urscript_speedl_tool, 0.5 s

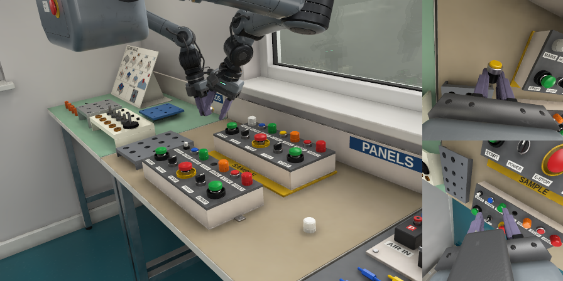R -27 394 1218, -40 89 21, 82 45 -36, 43. L -71 490 1513, 17 98 -8, 59 -16 -79, 20. Base. Camera 601, -4 37 93, 100 10 0

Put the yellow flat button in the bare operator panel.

speedl(in_tool([-0.013, 0.071, -0.031, 0.33, 0.00, 0.09]), a=5) # right
rq_move(137) # right
speedl(in_tool([-0.073, 0.155, -0.039, -0.27, 0.20, 0.62]), a=5) # left
rq_move(255) # left
set_base([0.000, 0.000, 0.000])
